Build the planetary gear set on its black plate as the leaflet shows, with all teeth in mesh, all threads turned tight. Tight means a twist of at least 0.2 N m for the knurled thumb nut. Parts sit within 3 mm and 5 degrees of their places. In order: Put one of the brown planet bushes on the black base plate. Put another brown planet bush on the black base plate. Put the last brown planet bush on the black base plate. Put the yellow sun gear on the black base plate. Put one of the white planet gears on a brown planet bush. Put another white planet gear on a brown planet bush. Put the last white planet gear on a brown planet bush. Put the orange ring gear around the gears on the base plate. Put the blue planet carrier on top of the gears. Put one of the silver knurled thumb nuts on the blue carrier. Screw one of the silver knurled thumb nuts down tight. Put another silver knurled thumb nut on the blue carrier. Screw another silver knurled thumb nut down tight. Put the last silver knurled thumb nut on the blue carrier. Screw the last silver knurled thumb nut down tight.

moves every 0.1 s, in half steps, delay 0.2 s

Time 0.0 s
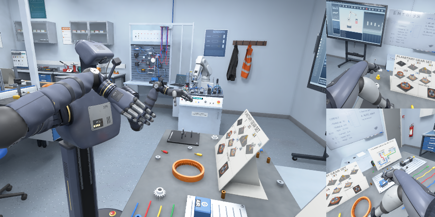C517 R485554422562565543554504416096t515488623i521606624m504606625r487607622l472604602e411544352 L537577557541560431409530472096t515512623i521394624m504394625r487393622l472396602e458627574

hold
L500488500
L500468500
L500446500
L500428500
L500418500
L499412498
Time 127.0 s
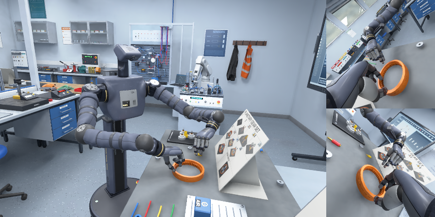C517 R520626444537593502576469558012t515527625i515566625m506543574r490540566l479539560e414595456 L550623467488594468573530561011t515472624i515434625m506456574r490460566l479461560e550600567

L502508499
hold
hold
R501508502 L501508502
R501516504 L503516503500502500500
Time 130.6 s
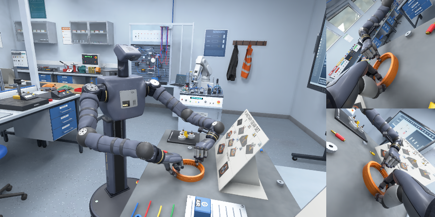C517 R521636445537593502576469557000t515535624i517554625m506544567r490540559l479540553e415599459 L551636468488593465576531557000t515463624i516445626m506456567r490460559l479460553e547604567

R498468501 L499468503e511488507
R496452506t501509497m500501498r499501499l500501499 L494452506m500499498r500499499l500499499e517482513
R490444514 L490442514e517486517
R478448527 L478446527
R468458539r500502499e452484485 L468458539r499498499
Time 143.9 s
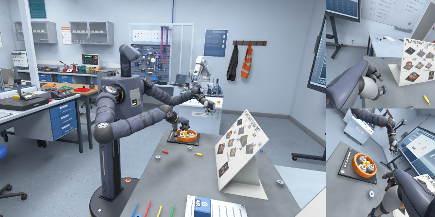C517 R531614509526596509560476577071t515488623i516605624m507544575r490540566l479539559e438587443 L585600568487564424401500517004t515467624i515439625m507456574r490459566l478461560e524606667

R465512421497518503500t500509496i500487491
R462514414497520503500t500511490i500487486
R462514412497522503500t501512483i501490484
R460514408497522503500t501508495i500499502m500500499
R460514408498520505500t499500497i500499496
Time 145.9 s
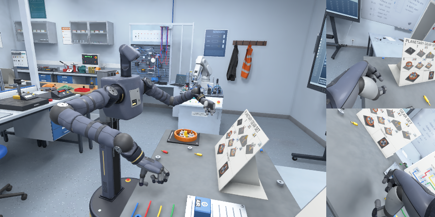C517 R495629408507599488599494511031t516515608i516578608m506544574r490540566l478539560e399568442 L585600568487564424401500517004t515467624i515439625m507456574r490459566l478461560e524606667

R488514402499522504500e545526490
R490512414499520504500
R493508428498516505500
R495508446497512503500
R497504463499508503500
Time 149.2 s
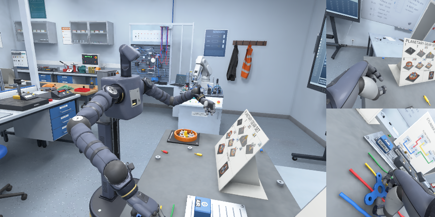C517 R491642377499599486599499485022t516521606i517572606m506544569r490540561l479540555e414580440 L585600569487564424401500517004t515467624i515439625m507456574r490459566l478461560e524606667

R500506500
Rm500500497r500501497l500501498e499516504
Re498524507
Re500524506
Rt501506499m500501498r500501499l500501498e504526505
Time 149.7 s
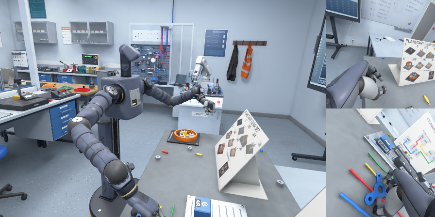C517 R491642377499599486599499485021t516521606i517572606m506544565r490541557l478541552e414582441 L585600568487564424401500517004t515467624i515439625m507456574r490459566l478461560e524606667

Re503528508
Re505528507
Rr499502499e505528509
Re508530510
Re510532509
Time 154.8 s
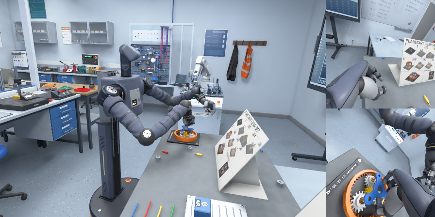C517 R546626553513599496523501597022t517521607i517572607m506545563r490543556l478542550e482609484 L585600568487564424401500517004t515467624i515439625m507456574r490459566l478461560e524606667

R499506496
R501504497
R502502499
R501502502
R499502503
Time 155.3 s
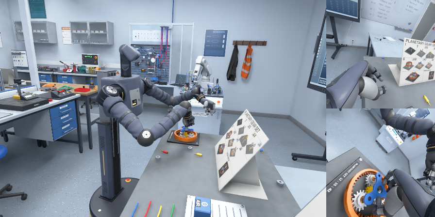C517 R546627552514599497521500598022t517521607i517572607m506545563r490543556l478542550e481609484 L585600568487564424401500517004t515467624i515439625m507456574r490459566l478461560e524606667

R496502501
R496500499
R497500497
R499502498
R500502500
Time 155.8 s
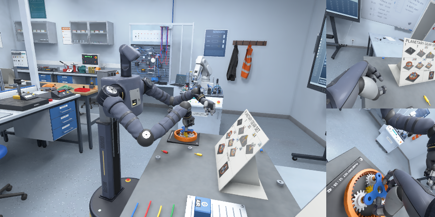C517 R545627552514599497521500598022t517521607i517572607m506545563r490543556l478542550e481610484 L585600568487564424401500517004t515467624i515439625m507456574r490459566l478461560e524606667

R501502502
R500502500
R500502500
hold
hold
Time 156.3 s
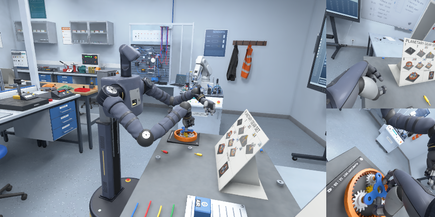C517 R545628552514599497521500598022t517521607i517572607m506545563r490543556l478542550e481610484 L585600568487564424401500517004t515467624i515439625m507456574r490459566l478461560e524606667

R500500500
R500504500
R500506500
R499508498
R499508498
R500506500
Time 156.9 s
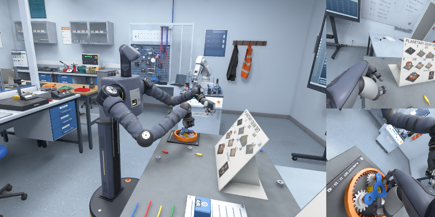C517 R546630552514599497521500598022t517521607i517572607m506545563r490543556l478542550e481611484 L585600568487564424401500517004t515467624i515439625m507456574r490459566l478461560e524606667

R500504500
hold
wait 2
R500502500
R500504500
R498506501
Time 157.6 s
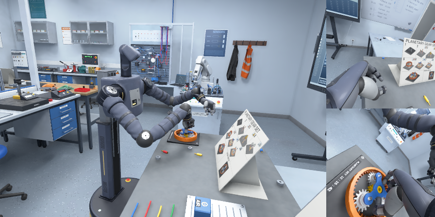C517 R546631552514599497521500598022t517521607i517572607m506545563r490543556l478542550e480611484 L585600568487564424401500517004t515467624i515439625m507456574r490459566l478461560e524606667

R498506501
R500504500
hold
hold
Rt500505498i500496499
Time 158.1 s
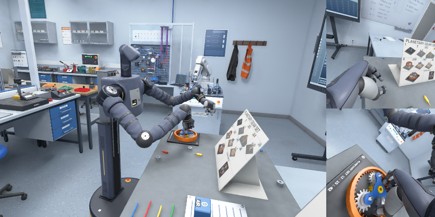C517 R546632552514599497521500598022t517521607i517572607m506545563r490543556l478542550e480612484 L585600568487564424401500517004t515467624i515439625m507456574r490459566l478461560e524606667

Rt500502500i500499500
Rt500499500i500501500
Rt500497500i500502500
Rt499496500i500503500
Rt498496501i500504500
Rt499496501i499505501m500499505r500498504l500498504
Rm500498507l500499503
Rm500499507r500498507l501498505
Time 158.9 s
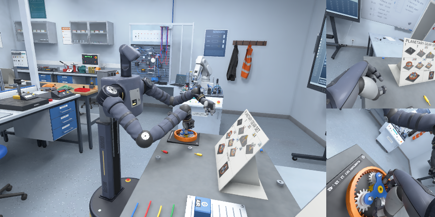C517 R546632552514599497521500598030t515516607i516577607m506544564r490543557l478541551e480612484 L585600568487564424401500517004t515467624i515439625m507456574r490459566l478461560e524606667

Rm500500506r500500504
Rr500500504l500500502
Rm500500503l500500502
Rr500500502
Rr500500502
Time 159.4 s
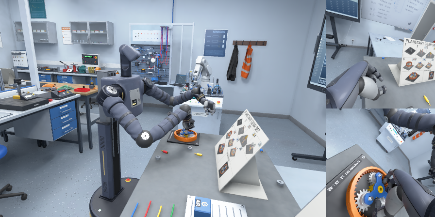C517 R546632552514599497521500598031t516515608i516579608m506543574r490541564l478539557e480612484 L585600568487564424401500517004t515467624i515439625m507456574r490459566l478461560e524606667

Rl501500502
R500498500r500499501 L500498500
R499482498 L500482500
R497462497 L500464500
R493444492500504500500 L498444501
R488436483501512502500 L498432501
R478452468501520504500 L499432498
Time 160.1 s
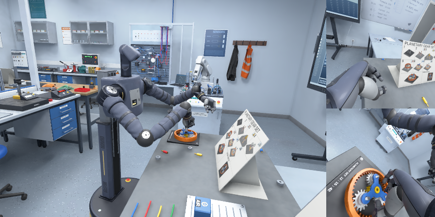C517 R545625551514599497522500597031t516515608i516579608m506543574r490540566l479539559e481609483 L585593568487564424401500517004t515467624i515439625m507456574r490459566l478461560e526604666

R469472456502526506500 L499440498
R467482450502528506500 L499454498
R467484450504528505500 L500468500
R469486456504528505500 L500484500
R473488461502526506500
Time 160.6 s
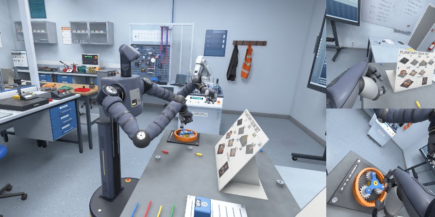C517 R537616540509599496545499589031t516515608i516579608m506543574r490540566l479539559e475608473 L585578568487564424401500517004t515467624i515439625m507456574r490459566l478461560e532597663

R479490465501520504500
R484492474501514504500
R489496487501508502500
hold
R500500500
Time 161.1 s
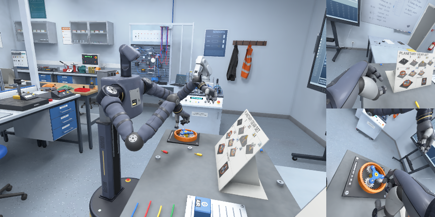C517 R531613532506600497560499580031t516515608i516579608m506543574r490540566l479539559e468608468 L585578568487564424401500517004t515467624i515439625m507456574r490459566l478461560e532597663

hold
hold
Rt501498504i500503506m500500505
R500500500t501492512i502512514m499502521
Rt502483515i504520515m498523541
Rt500477510i507518509m500555543
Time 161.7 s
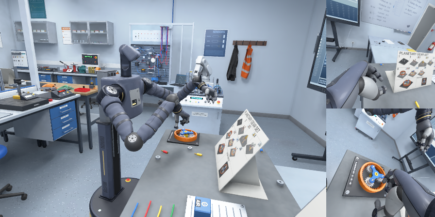C517 R531613532506600497560499580037t517512613i516585616m506542582r490540566l479539559e468608468 L585578568487564424401500517004t515467624i515439625m507456574r490459566l478461560e532597663

Rt500482504i506512502m501553527
Ri504505500m502536508
Rt498497500i502503500m501517500
hold
hold
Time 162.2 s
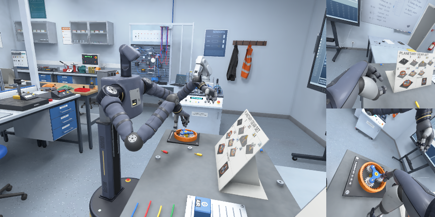C517 R531613532506600497560499580096t517488623i524606624m506602626r490540566l479539559e468608468 L585578568487564424401500517004t515467624i515439625m507456574r490459566l478461560e532597663

R489506483501504502500t500508502i500492501m500490500
R476512462501506502500t500514502i500488501m500488500
R464518441501510502500t500514501m500488500
R456522427503512501500m500488500
R452524422503514503500i500494499m500488500
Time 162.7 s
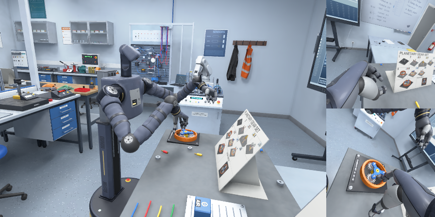C517 R527616524505600497563500577079t515499625i524592627m506594625r490540566l479539559e460609463 L585578568487564424401500517004t515467624i515439625m507456574r490459566l478461560e532597663

R449526418501514504500i500491499m500488500
R448526417501514504500t500501498i500490500m500489500
R448526417501514504500t500508499i500489500m500495500e395486470
R448526417501514502500t500510500i500495500m500496500
R451528418501514502500t500511500i500495500
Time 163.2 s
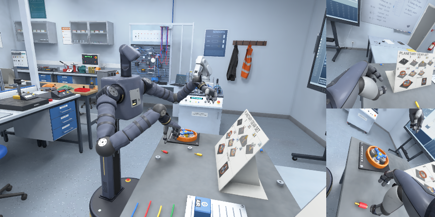C517 R513623502502600499573499568057t515507624i524580626m506577625r490540566l479539559e432608451 L585578568487564424401500517004t515467624i515439625m507456574r490459566l478461560e532597663

R456524427501512504500t500503500m500497500
R463518439501510504500t500501500m500500499
R473514455501508502500t500501500i500498500m500499500
R480510469501506502500t500507499i500497499m500498499r500500499l500500499
R490506484t500502500i500499500m500500501r501500500l500499500
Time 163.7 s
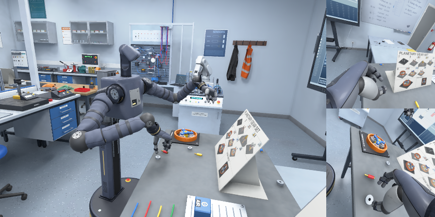C517 R502628483500600500580500560045t515515625i524575626m506575625r490540566l479539559e410598447 L585578568487564424401500517004t515467624i515439625m507456574r490459566l478461560e532597663

Rt500501500i500502500m500502500r500500501
R500500500i500502500r500500501l500500501
Rm500501500
R498502501
R495512504
R491522505499500498500
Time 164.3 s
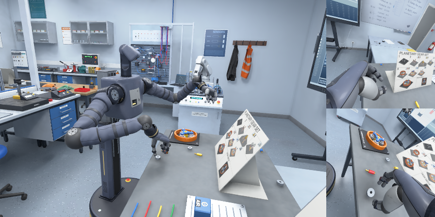C517 R500629481500600500581500559042t515518624i524575625m506576625r490540567l478539560e407596447 L585578568487564424401500517004t515467624i515439625m507456574r490459566l478461560e532597663

R492528507
R492530507
R496526506
R497520503
R499510503
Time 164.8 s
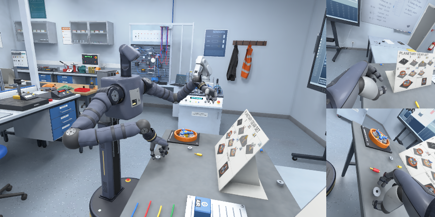C517 R498636483500600500581500559042t515518624i524575625m506576625r490540567l478539560e404597448 L585578568487564424401500517004t515467624i515439625m507456574r490459566l478461560e532597663

hold
hold
Rt500505500i500496500m500495500
hold
Rt500505500i500496500m500495500
Rt500504500i500496500m500495500
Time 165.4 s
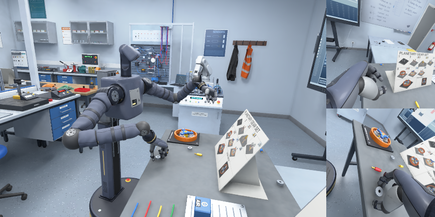C517 R498638483500600500581500559038t515520624i524573625m506573625r490540567l478539560e404597448 L585578568487564424401500517004t515467624i515439625m507456574r490459566l478461560e532597663

Rt500504500i500496500m500495500
Rt500504500i500496500m500495500
Rt500504500i500496500m500495500
Rt500505500i500496500m500495500
Rt500505500i500496500m500494500
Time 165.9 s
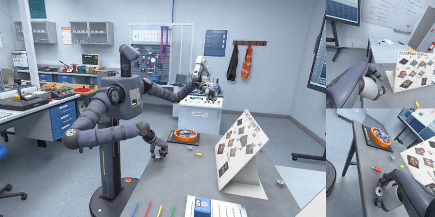C517 R498638483500600500581500559026t515526624i524567625m506565625r490540567l478539560e404597448 L585578568487564424401500517004t515467624i515439625m507456574r490459566l478461560e532597663

Rt500500499i500498500m500500499
Rt500505498m500498498r500500499l501500499
Rt500510498i499497499m500496498r500500497l501500498
Rt501513497i499496498m500494498l501500497
Ri499495498r500500497
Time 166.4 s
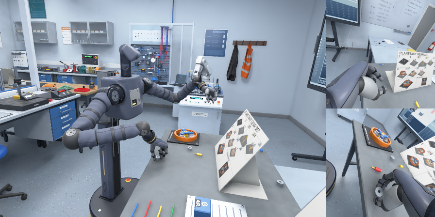C517 R498638483500600500581500559022t515527624i524564625m506563625r490540565l479539559e404597448 L585578568487564424401500517004t515467624i515439625m507456574r490459566l478461560e532597663

Rt501512497m500494498r500500497l501500497
Ri499494499r500500497
Rr500500497l500500498
Rr500500497l500500498
hold
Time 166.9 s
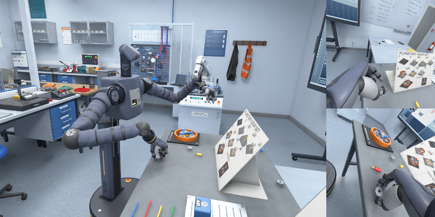C517 R498638483500600500581500559020t515528624i524565625m506562625r490540561l479539555e404597448 L585578568487564424401500517004t515467624i515439625m507456574r490459566l478461560e532597663

R501488502r500501497l500501498
R503468503
R514448516
R531436533r499501499l500501499
R549440552
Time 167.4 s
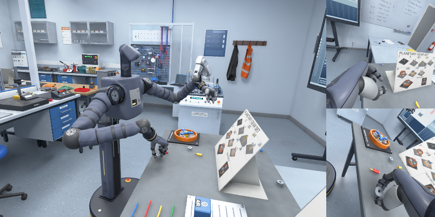C517 R500631485500600500581500559020t515528624i523564625m506562625r490540557l479540552e407597447 L585578568487564424401500517004t515467624i515439625m507456574r490459566l478461560e532597663

R563454567
R569466573r500502499l500501499
R570470575
R567474578
R567476580502498499500
